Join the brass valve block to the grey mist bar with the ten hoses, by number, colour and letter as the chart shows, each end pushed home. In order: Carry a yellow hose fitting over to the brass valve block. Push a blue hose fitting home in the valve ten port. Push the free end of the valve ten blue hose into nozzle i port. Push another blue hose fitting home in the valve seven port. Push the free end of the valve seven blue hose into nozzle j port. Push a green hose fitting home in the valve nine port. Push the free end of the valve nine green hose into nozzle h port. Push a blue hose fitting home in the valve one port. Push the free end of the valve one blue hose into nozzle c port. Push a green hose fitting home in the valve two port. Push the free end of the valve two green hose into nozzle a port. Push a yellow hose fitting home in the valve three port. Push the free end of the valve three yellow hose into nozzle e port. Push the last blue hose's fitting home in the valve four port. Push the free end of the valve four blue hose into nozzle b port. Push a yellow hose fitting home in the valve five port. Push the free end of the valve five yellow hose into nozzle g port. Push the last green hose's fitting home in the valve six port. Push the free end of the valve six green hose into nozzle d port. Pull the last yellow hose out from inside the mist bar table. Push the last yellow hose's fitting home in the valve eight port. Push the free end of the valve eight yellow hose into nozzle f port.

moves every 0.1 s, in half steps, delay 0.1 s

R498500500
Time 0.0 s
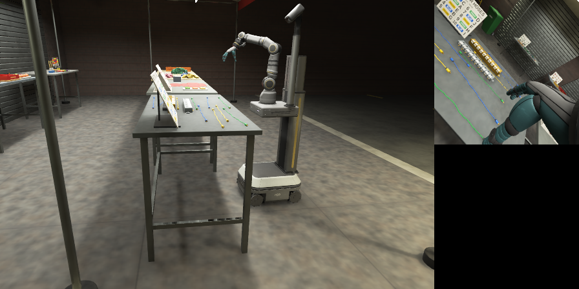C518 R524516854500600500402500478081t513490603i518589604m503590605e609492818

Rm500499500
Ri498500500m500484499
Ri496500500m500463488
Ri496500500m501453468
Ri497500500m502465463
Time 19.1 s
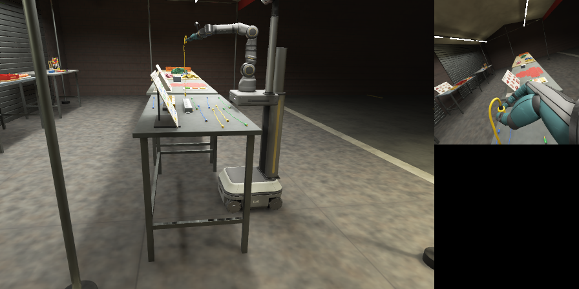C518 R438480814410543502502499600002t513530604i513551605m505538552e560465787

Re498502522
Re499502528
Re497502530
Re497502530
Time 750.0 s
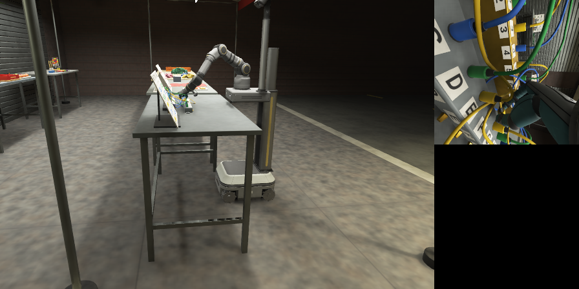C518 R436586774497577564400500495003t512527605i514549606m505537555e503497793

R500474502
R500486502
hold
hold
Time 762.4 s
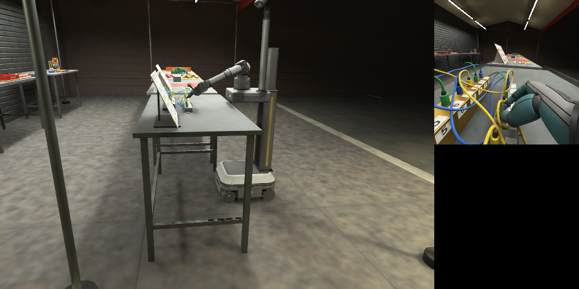C518 R442584771431570517508484598000t516532604i513548605m506536558e542525760

R502494500t497492501i499506500m500500502
R504492501t498494500i500503500m500500502
R508490499t498495500i500501500
R512486498
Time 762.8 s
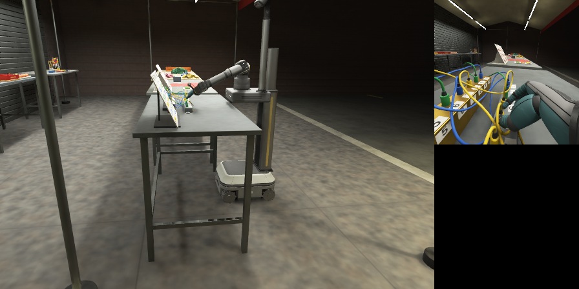C518 R442584771431570517508484598008t513525604i513554605m506536561e542525760

R519480497
R525474496t501501500
R529470494t501502500
R531468494t501503500
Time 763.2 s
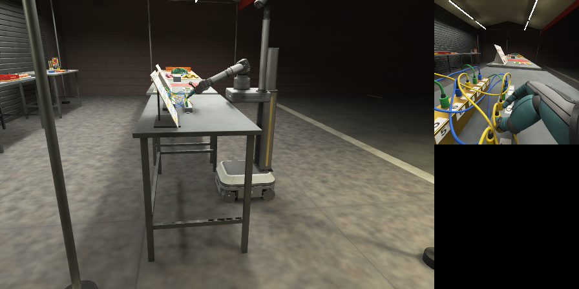C518 R444581771431570516508484599012t511521604i513555605m506536562e545523760

R529472494
R525476496
R517484496
hold
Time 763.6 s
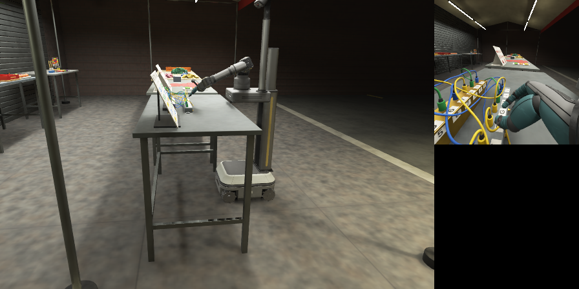C518 R449577770431570516508485599009t512524604i513555605m506536562e549519760

hold
R500498502
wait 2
R501492504t501497500i500503500
R505480509
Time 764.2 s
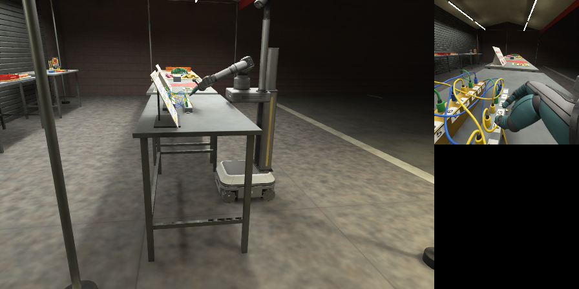C518 R450576769431570517508484598009t512524604i513555605m506536562e551519760

R515452520t500497500i500502500
R526424532
R538400546
R545386553
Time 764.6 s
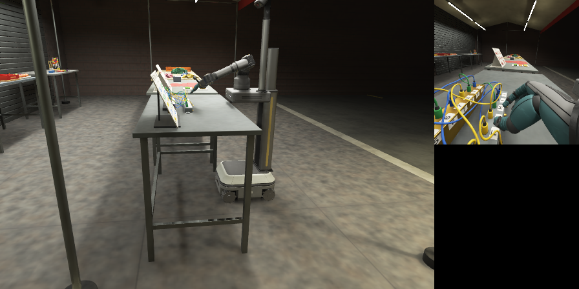C518 R451572771431570516508484598013t513521604i513557605m506536563e553515761

R550386560
R550396562
R546428557
R537462548
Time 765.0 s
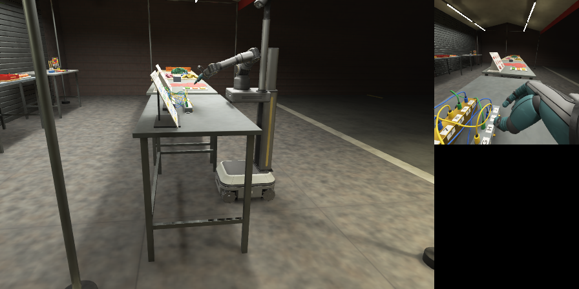C518 R459553779431570516507485599013t513521604i513557605m506536563e563503767

R526490532
R515506520
hold
hold
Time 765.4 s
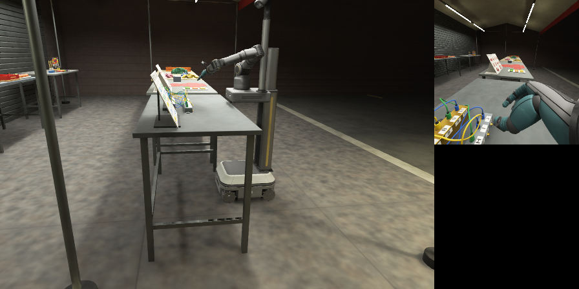C518 R464549785431570516507485599013t513521604i513557605m506536563e569499771

hold
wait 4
R497502504
hold
hold
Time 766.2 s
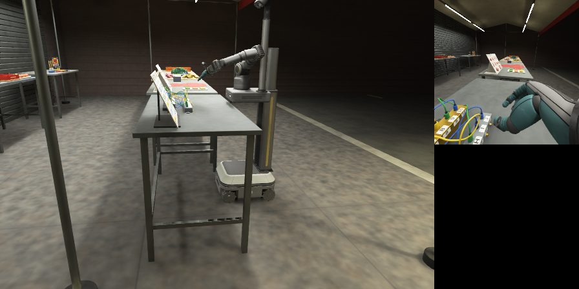C518 R465549786431570517508484598013t513521604i513557605m506536563e569499771

R498500502
hold
hold
hold
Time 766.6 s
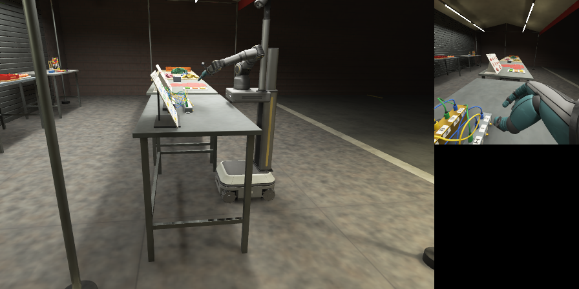C518 R465550786431570517508484598013t513521604i513557605m506536563e569500771

hold
hold
hold
hold
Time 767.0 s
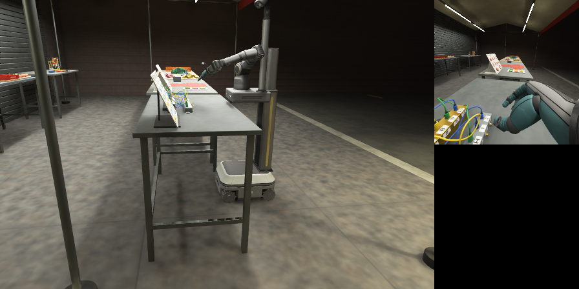C518 R465550786431570517508484598013t513521604i513557605m506536563e569500771

done
